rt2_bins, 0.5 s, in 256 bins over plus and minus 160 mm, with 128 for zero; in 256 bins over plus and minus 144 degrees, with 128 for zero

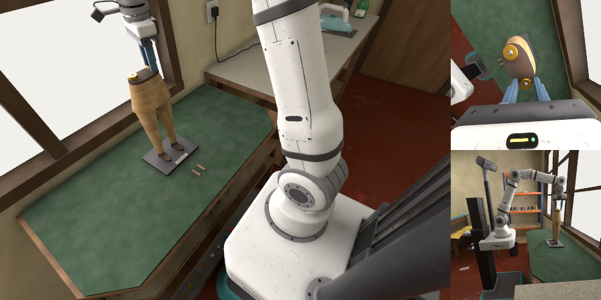R 589 -47 1136, 0 0 -100, 95 -32 0, 33. Base. Camera 48 319 1443, 40 -53 -75, -81 -58 -2

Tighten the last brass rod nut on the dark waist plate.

0 128 128 128 128 128 185 179 128 128 128
